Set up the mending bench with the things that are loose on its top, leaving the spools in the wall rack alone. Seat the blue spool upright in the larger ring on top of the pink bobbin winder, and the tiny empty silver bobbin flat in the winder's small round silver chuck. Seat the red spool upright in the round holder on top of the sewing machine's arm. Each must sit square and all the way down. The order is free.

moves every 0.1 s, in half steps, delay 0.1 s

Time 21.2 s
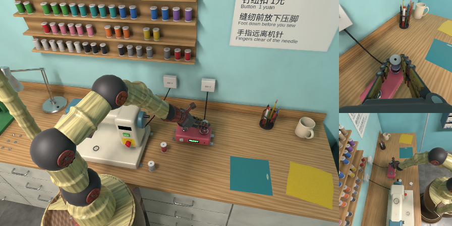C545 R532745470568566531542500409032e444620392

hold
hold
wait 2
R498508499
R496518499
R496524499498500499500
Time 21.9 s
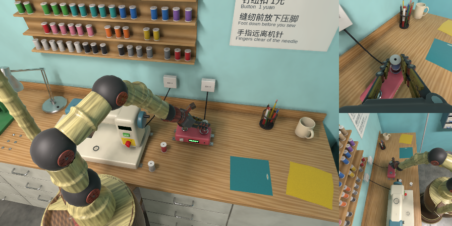C545 R532746470568566531542500409032e444621393

R498518499
R499518497
R499516496
R499514496
R499510497
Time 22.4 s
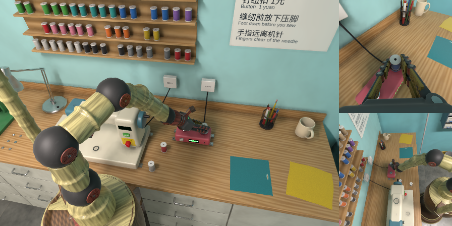C545 R532752471568566531542499409032e445625395

hold
R499500497
hold
hold
R499500496500500500518
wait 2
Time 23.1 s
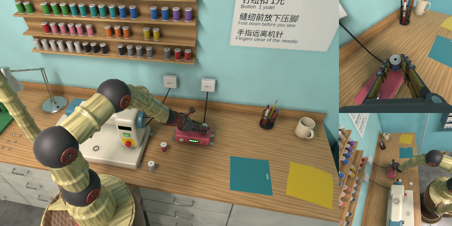C545 R531753471569566531542499409032e446627395

hold
hold
hold
hold
hold
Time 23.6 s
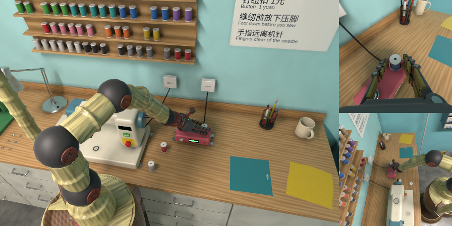C545 R532754471569566531542499409050e446627395

hold
hold
R488478492
R473460486500498500500
R446448472499488502500
R425454460499478504500
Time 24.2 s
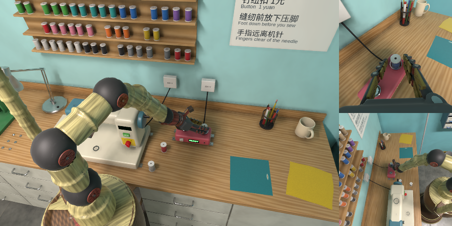C545 R528749469568566532543499410050e443624393

R416468455498468506500
R415486457498464506500e454486422
R419502458497462508500
R420510461495464507500e457508431
R421510459496470505500
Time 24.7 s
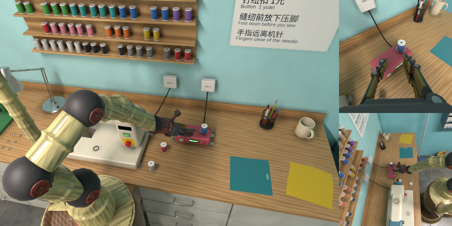C545 R507744459554569548567500425050e430618373

R415512457497478503500e453510441
R408512454499488502500
R400508454501498503500
R395514454502504501500
R398520457503508499500
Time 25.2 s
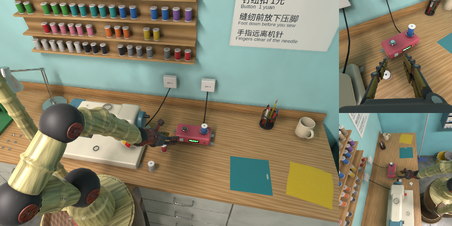C545 R485747449547570554575500434050e419617359

R412530462501508498500
R434532476500506500500
R459530490500504500500
R480524497
R492516499
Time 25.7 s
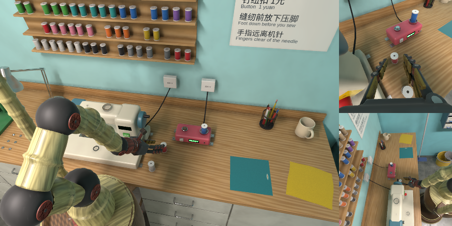C545 R467755443551569551571500429050e417614362

R498506499501500503500
hold
R499496497
hold
hold
hold
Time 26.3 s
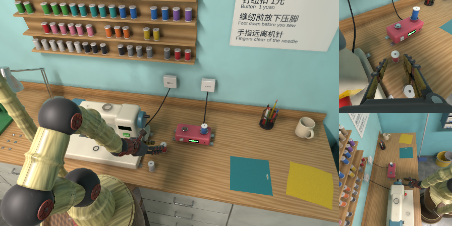C545 R467756444551569552571501429050e417616363

hold
R507508505
R514522514501500498500
R522534523
R525536526
R524532521
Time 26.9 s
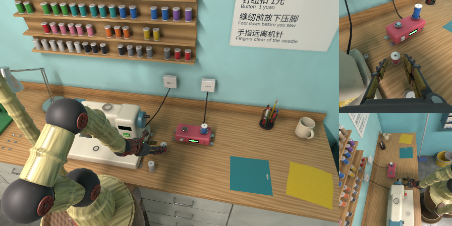C545 R470762447551569551571500429050e419620368

R519526517500500500500
R515518512
R510512508
R505504504
hold
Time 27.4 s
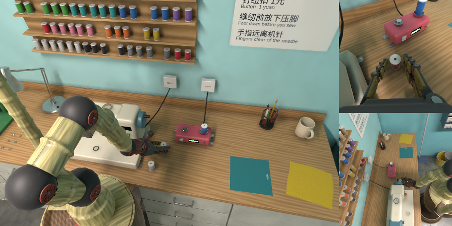C545 R475768452551569551571500429050e423626376

hold
R499496496500500500474
hold
hold
hold
hold
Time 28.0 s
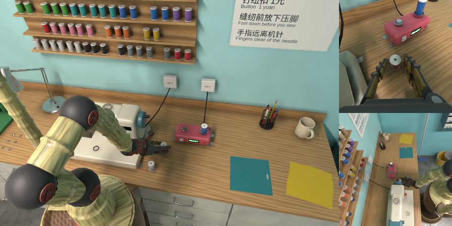C545 R475768452551569551571500429050e423626376

hold
hold
hold
hold
hold
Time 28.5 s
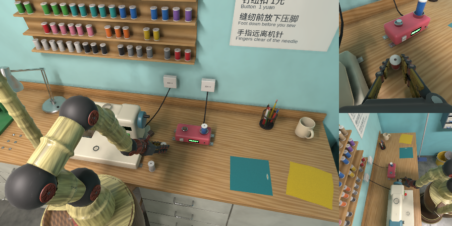C545 R475768452551569551571500429033e423626376

hold
hold
R506476496
R510450495
R515416493
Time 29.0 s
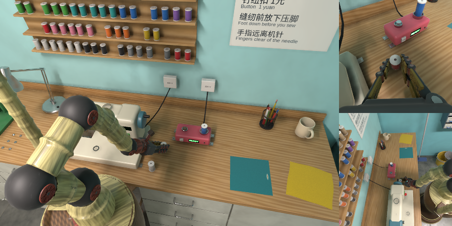C545 R476766452551569551571500429032e423625375

R517398489500502500500
R515384488
R513380488
R513378488501502498500
R513380488
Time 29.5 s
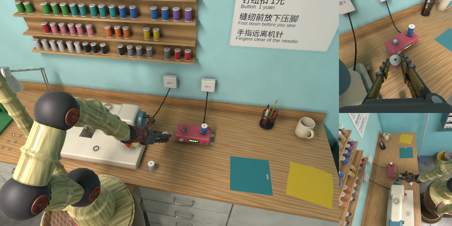C545 R479739449551569551570500429032e418608361

R510378489500504500500
R506378489500504500500
R496380494
R484386498
R462392506
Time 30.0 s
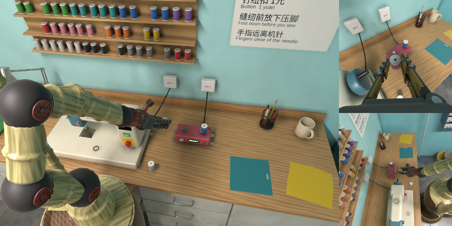C545 R479710446553568551569500428032e412589348

R440404513501496498500
R415422523501488498500e489478443
R401442528500478500500e494500440
R391462531499474502500e503508455
R386478534499472502500e513504477
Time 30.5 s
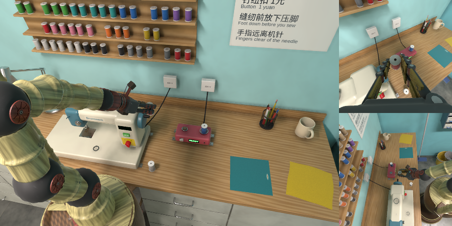C545 R461691451549568555575499434032e409579335

R384490539499474502500e520500499
R383498541499474502500e521498514
R384504539499474502500e517498523
R383504537499474502500
R384502533501478503500
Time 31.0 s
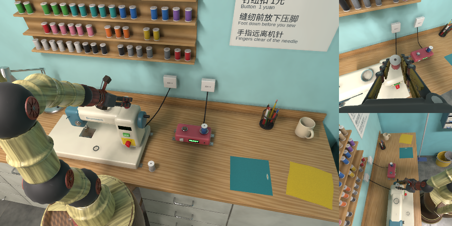C545 R432690461536568563587499451032e413579334

R391502533501480503500
R410502525501484503500
R434502519499488502500
R458500511
R472498507499496502500
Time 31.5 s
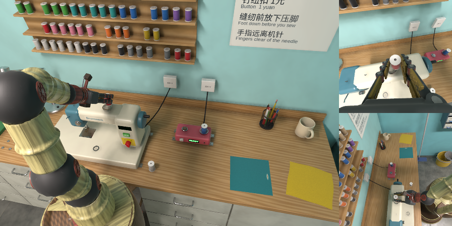C545 R410691468527569567593499463032e414579342

hold
R494496498
hold
hold
hold
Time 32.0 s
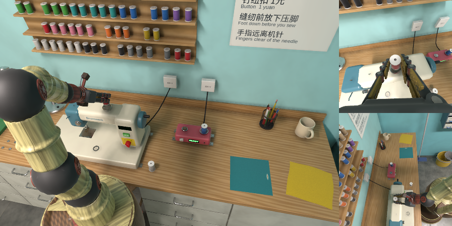C545 R408691469526569567593500464032e414579344

R499498497
hold
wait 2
R498508495502500501500
R494518494
R495524496
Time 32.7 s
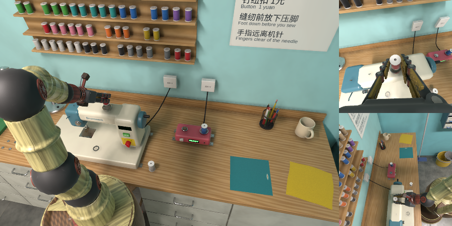C545 R408691469526569567593500464032e414579345

R497522497
R499520497
R499518496
R499516496
R499512496
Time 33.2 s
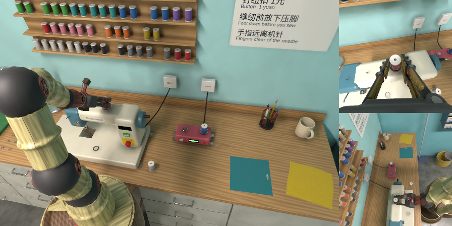C545 R407698469526569568593500464032e413581348

R499506496
hold
hold
R499500497500500500518
hold
hold
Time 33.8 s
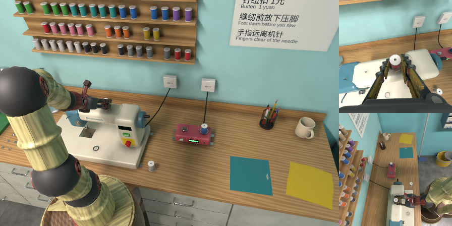C545 R407700469526568568593501464032e412581350

hold
hold
hold
hold
hold
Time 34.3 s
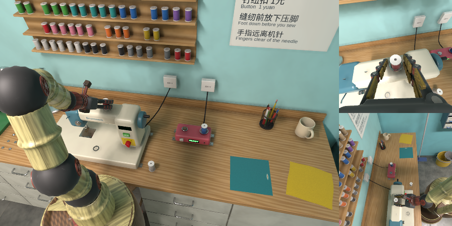C545 R407700469526569568593501464050e412581350

R499494496
R497480490
R493462483
R490436473
R487420464
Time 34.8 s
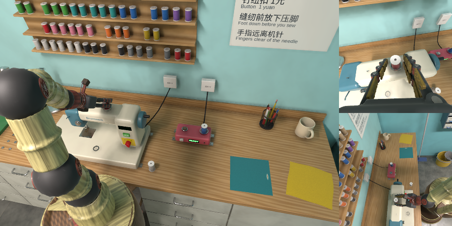C545 R406695467526569568593501464050e413580347

R485412454
R480414448
R481424451
R483436458500500500500
R487456470
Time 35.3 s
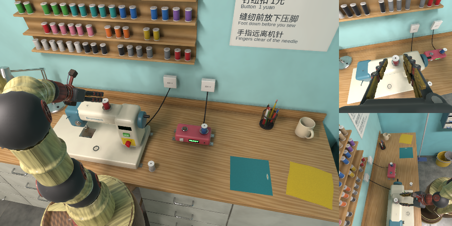C545 R402676456526568568593501464050e422579327

R492472480
R497486490
hold
hold
hold
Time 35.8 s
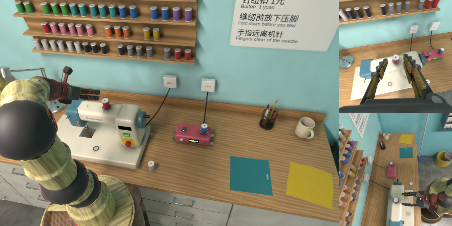C545 R401671453526568568593501464050e427581322

R499496496
hold
hold
hold
hold
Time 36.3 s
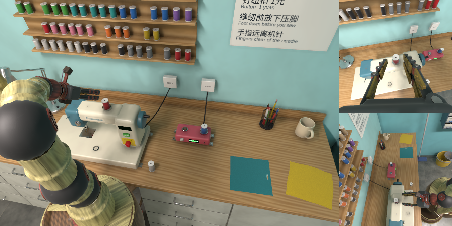C545 R401671453526568568593501464050e427581322

hold
hold
hold
hold
hold
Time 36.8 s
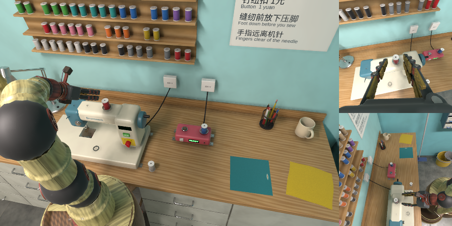C545 R401671453526569568593501464050e427581322

done
